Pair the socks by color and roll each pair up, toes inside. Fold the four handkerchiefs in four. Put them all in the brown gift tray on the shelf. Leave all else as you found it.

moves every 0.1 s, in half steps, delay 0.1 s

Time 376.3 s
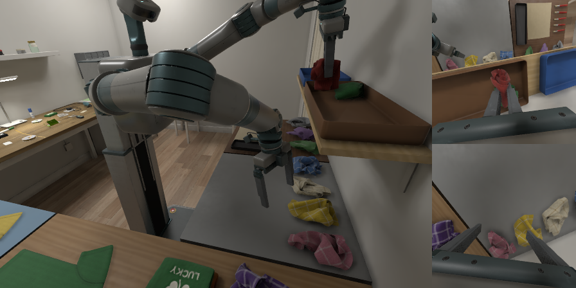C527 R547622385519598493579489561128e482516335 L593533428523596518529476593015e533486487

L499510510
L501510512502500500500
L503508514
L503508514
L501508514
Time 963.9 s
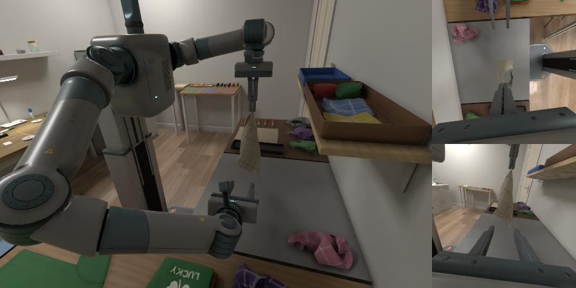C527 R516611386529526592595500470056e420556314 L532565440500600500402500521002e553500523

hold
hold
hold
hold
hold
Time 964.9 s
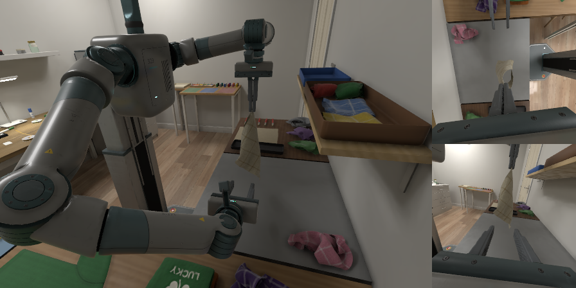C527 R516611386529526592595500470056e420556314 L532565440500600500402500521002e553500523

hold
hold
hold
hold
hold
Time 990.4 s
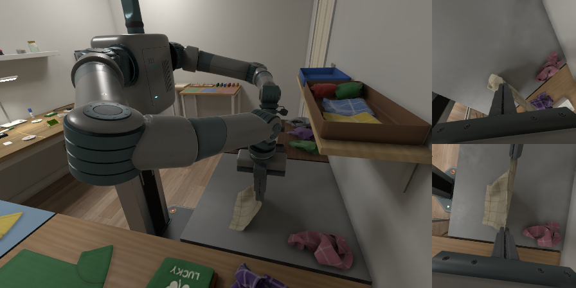C527 R526613375505599515595500470002e454529316 L541613425491594467561480424002e551542533

R449442518 L449444518502486506500
R449444518 L449446518502486506500
R447446518 L449446518500486506500
R447450518 L447450520500486506500
R443456520 L441458520502488506500
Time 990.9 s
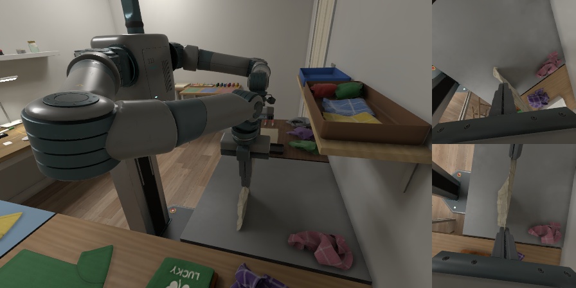C527 R516602378505599515595500470002e449525314 L532602428491594467569483430002e552538534

R439464520 L437464523502488506500
R433470521e469484492 L435470523502488504500e504484498
R431474523e469486490 L433474523502488504500
R433474523e469486490 L433476523502490504500e502498494
R439476520e473490492 L437478521500490506500e491542491
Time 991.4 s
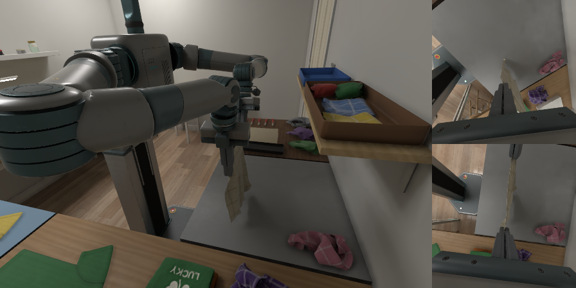C527 R503595382505599515595500470002e441521311 L518594432491594467576486437002e553535534

R453482517 L449484518e481588489
R467486512 L467488512500494502500e471614482
L483494509e475588484
R490496505 Le485548491
R496498502
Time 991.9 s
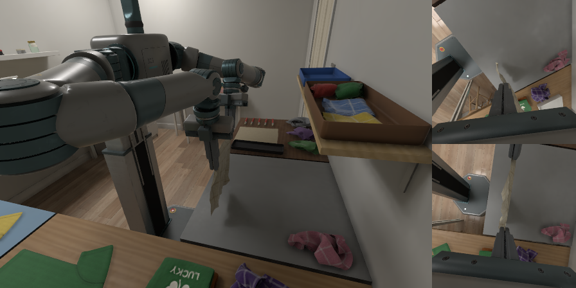C527 R493591385504599515595500470002e437520310 L508591436490594467580488441002e548552531

hold
hold
hold
hold
hold
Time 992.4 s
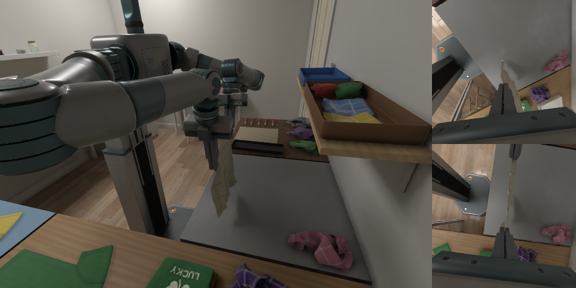C527 R493591385504599515595500470002e437520310 L508591436490594467580488441002e548552531

hold
hold
hold
hold
hold
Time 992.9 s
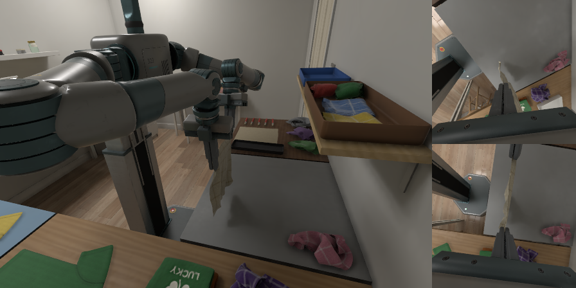C527 R493591385504599515595500470002e437520310 L508591436490594467580488441002e548552531

hold
hold
hold
hold
hold
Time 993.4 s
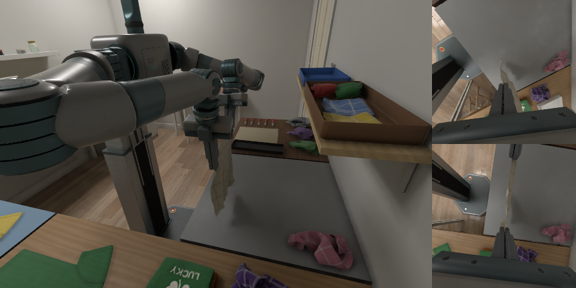C527 R493591385504599515595500470002e437520310 L508591436490594467580488441002e548552531

hold
hold
hold
hold
hold
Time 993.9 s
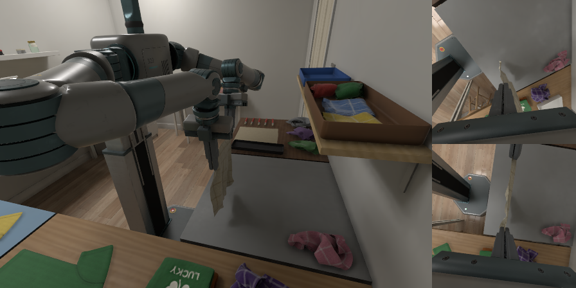C527 R493591385504599515595500470002e437520310 L508591436490594467580488441002e548552531

hold
hold
hold
hold
hold
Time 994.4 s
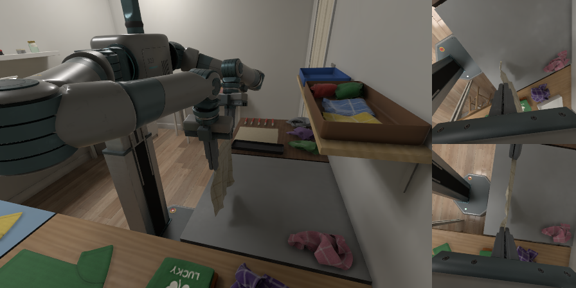C527 R493591385504599515595500470002e437520310 L508591436490594467580488441002e548552531

hold
hold
hold
hold
hold
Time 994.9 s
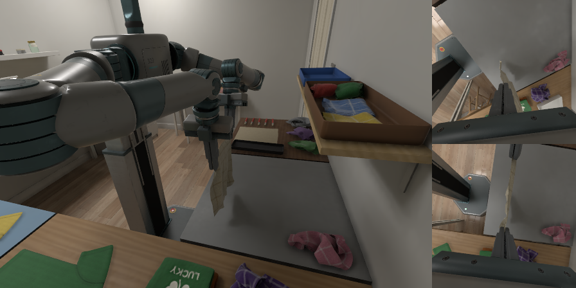C527 R493591385504599515595500470002e437520310 L508591436490594467580488441002e548552531

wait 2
R500498502
R504502502 L504502502
R510508499 L510508499
R522518496500498498500 L522518496500500502500
R532526494 L533526492
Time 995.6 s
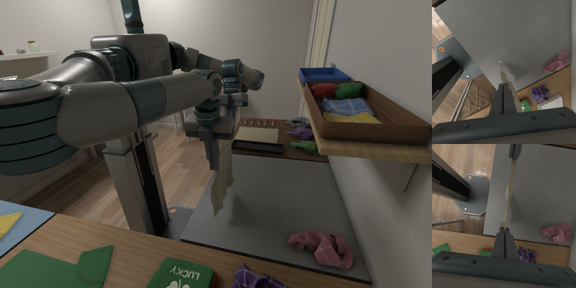C527 R494592385504599515595500470002e438521310 L509592435490594467580488441002e548553532

R541530491 L543530489
R547528491 L547530489500498500500
R549526488 L549528486
R551524486 L549526486
R551524486 L551526486500502498500
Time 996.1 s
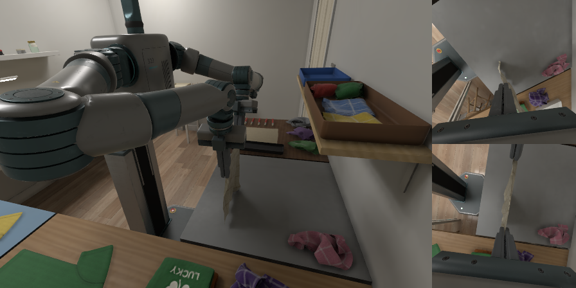C527 R504599383504599515596500471002e443524312 L519598432489594468580489441002e547556534

R551526486e531506510 L551526486
R549528486 L551526486500504498500
R549528486 L549528486498504498500
R547530487 L547530487498504496500
R547530489 L545532489498506496500
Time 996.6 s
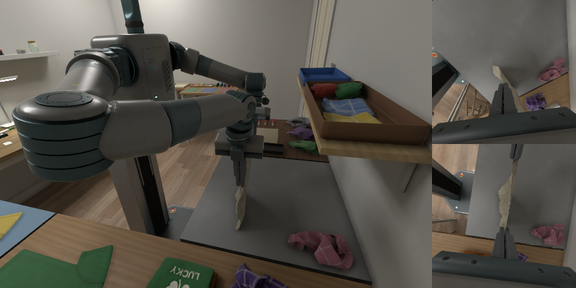C527 R516605379504599515596500471002e450526314 L531605428489594468579489439002e546557533

R545532489 L545534489500508496500
R543536489 L543536489500508496500
R541538487 L541538489498510496500
R543538489 L541540489498510496500e497506492
R541538489 L541540489498512494500
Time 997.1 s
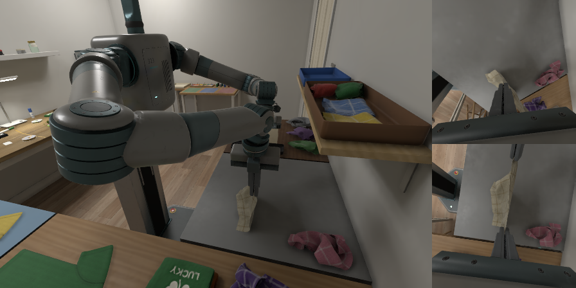C527 R525613376504599515596500471002e454530316 L540612426489594468575487435002e546559532

R541540491 L539540489498514494500
R539542489 L539540489497516492500
R539542489 L537542491497516492500
R535540489 L537542491497516492500
R533538492 L533540492498516494500
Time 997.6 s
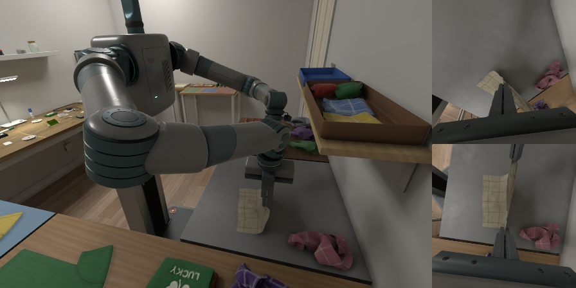C527 R535623373504599515596500471002e462536321 L550623423489594468565482426002e545561529

R528528494 L526530492498514494500
R518520497 L518520497498510496500
R508510499 L510510499
hold
hold
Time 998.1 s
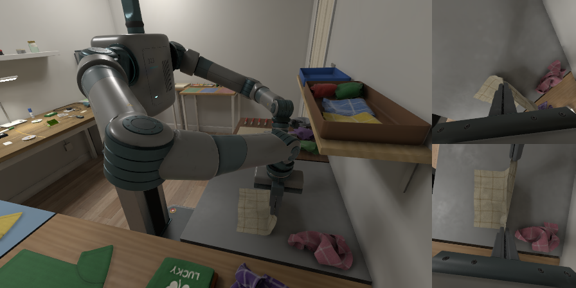C527 R540629372505599515596500471002e464538323 L555629421489594468559480422002e544562527

hold
hold
R494496502500498500500 L492498505
R488496505500496500500 L482498507
R476496508500490498500 L467498510
R467496510500484498500 L455498513
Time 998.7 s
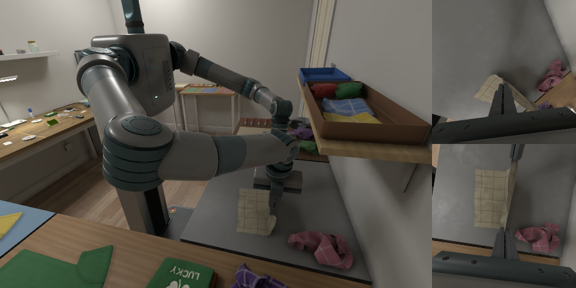C527 R538629372505599515596499474002e463538322 L553629422490594467559479422002e544563528

R461498513498484498500 L449502514500498500500
R459502513498486498500e485496491 L447506516
R459510513500490500500 L445514516
R461518513 L447518516
R463522513 L449522514
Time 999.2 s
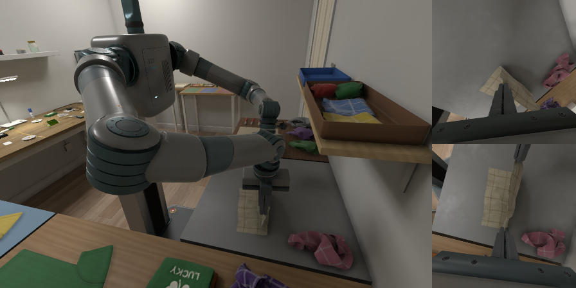C527 R530630374504599515599498483002e459538320 L541631425490594467559479422002e542567532

R461526511 L451524514
R463530511 L451530514
R465534511 L455534513
R471536510 L457538511e486522505
R471540510 L461540511
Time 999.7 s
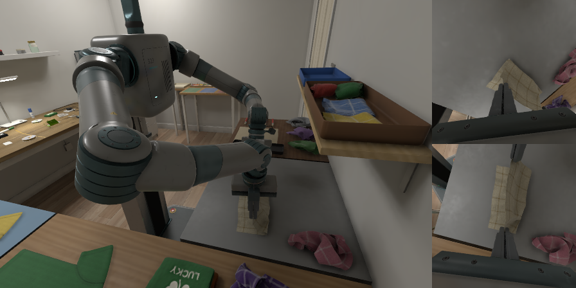C527 R522638376504599515599499483002e455542319 L531638427490594467559479422002e539572534

R473542510 L463540511
R473544510 L465544511
R476544508 L469544510
R480542505 L473544510
R486536505 L482536507500500498500
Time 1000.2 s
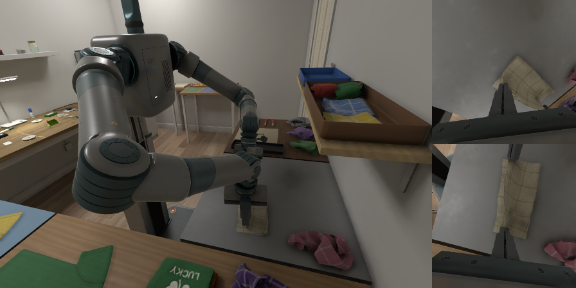C527 R517648378504599515599499483002e453547320 L524648429490594467559479422002e535578536

R490526505 L488526505
R494514504498500498500
hold
R498498502
R498496502500500500500
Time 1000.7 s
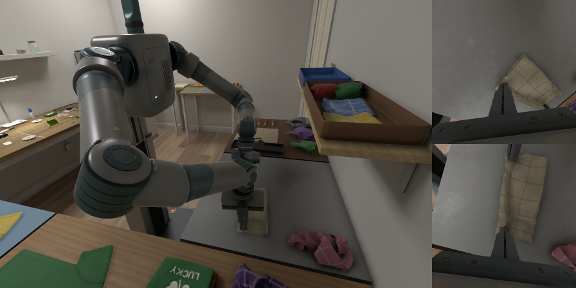C527 R516652378505599515599498483002e452549320 L522652429490594467559479422002e533580536

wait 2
R506492500 L504492500
R514484499 L510486499
R524472496e520480503 L520472497
R532462496e524478504 L526464496500500502500
R538456493 L534456496
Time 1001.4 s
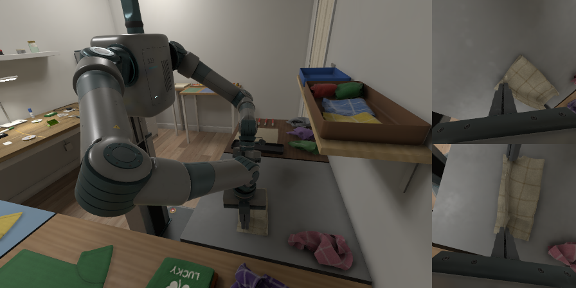C527 R519649377505599515599498483002e454546320 L525649428490594467559479422002e535578535

R542456495500498500500 L534456496
R542458493 L540456493
R546460493 L542460493e521468488
R546464493 L544462493e521466488
R546464493 L546462493
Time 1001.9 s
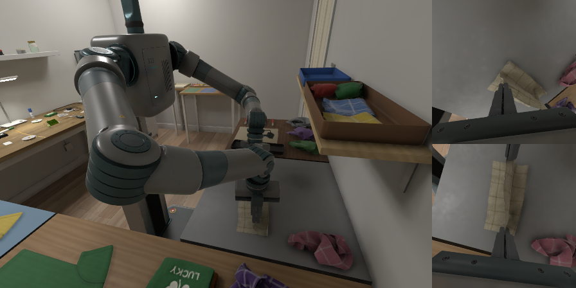C527 R528640375504599515599498484002e460542321 L534640427490594468559480422002e539571533

R548464493 L548462493
R544466493 L544462493
R536472495498500494500 L536468493500500496500
R524480498495500486500 L520478499498500494500
R506494500492500476500 L500492502497500490500
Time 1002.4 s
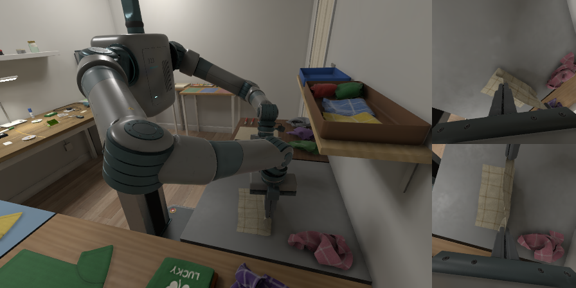C527 R538633374506599515599497484002e464540323 L543632425490594467559479422002e542566532

R490504503490500471500 L482502507495500486500
R476512508492500471500 L469512508495500486500
R471516510492500474500 L463518511495500488500
R463524513497500482500 L459524511
R459530513 L455530511
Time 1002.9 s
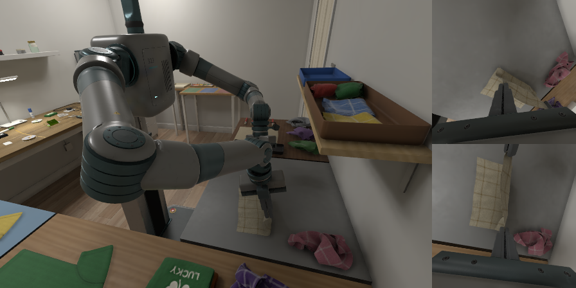C527 R535635374525596508596476485002e454542319 L539634426499593465557472423002e540570535

R457534511 L453536511
R457534511e484514497 L455538509
R457536511 L457540509
R459538509 L459542509e484524501
R461540509 L461544511
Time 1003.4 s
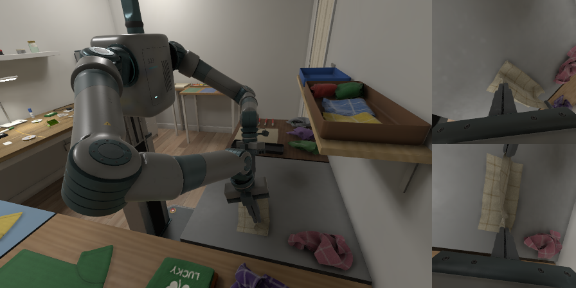C527 R526643376527596508595474485002e449546318 L529642428499593464557471423002e536576537

R464540507 L467544510
R472534506 L474538508
R480526505 L484530505
R490514505 L492516505
hold
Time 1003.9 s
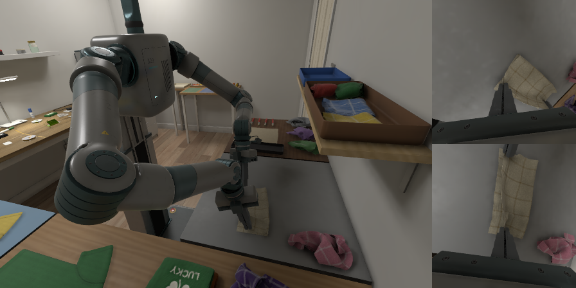C527 R519651377527596509595474485002e446550318 L523651429499593464557471423002e533581537

L498500502
R498498502
hold
hold
R496496502498500500510 L496496504500500500510
R492496503498500500520 L496496506500500500515
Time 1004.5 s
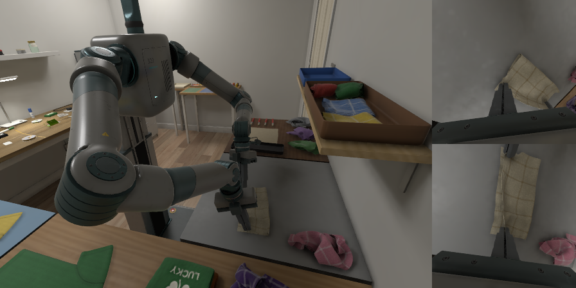C527 R519652377527596508595474485012e446550318 L523652429499593464557471423004e533581537

R488494505 L493494511
R482494505500500500515 L491496513500500500512
R480492505 L489494515
R478492506500500500509 L489494515500500500507
R476490506 L489490515
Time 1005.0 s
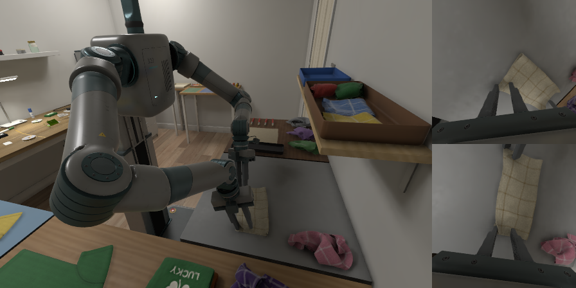C527 R516650378527596508595474485046e444550317 L521651431499593465557471423036e532581539

R476488506 L489488515
R476482506 L489484515
R478476506 L491478513
R482462505 L493466511e512484505
R490452503 L496456506e516476501
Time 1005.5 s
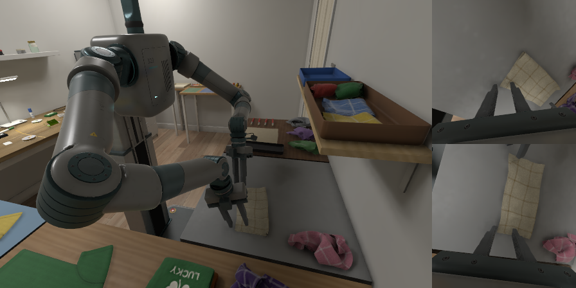C527 R511646379527596508595474485046e440548316 L519647434499593464557471423036e533580542

R500448500502500500500 L500454500500506498500
R510456497504502502494 L508458493500514496496
R520470495506502506500 L517470487498524494500
R529484492509502507494 L525480480498532494495
R533492490511502507500 L530488476497536492500
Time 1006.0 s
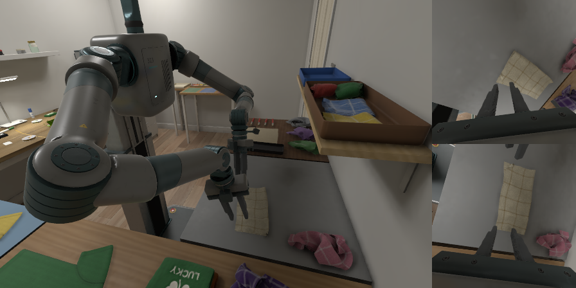C527 R513638378526596510596476484035e440544314 L521639432498593464549470418029e536575541

R535496489513502507495e522486502 L530490474497538492500
R535494487512502505500 L530490476497538490500
R535494487510502505496 L530490476497538490495
R535494487511504507500 L530490476497538490500e520466472
R535496489511504507496 L530490474495538490497e518468471
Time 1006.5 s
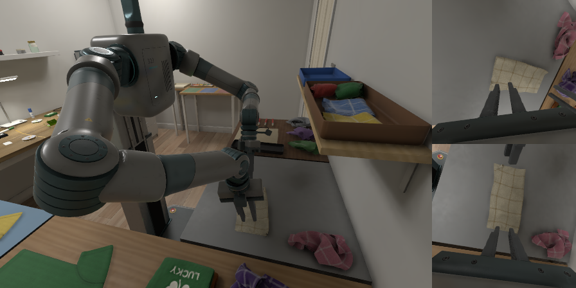C527 R522638375520596519597484480026e445541315 L529637426493593464518466408024e542567535

R535496489511504507500 L530492476495538490500e516470471
R533496490510502505500 L528492476495536492500
R527494492508502505500 L523492480497530492500
R520496495506502504500 L517492487498522494500
R510496497 L508496493500512496500
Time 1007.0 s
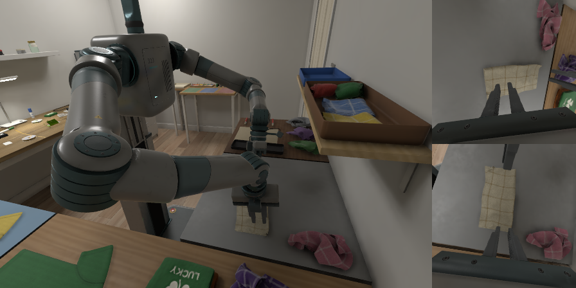C527 R529637372516595526597490477022e449541316 L535636421489593464492463407021e544562529

R502498500502500500497
hold
hold
hold
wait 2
L500498498498506498500
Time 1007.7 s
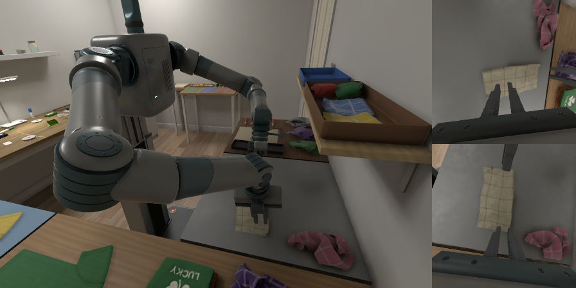C527 R529637372516595527597490477019e449541316 L535636420489593464490463407021e545562529

R500500502 L500500494498512496497
R500502504500500502500 L499502486497520492500
R502506504502502502497 L499504480495528488500
R502506504 L500506474495532486500
R502506504504502502500 L502506474495534486500
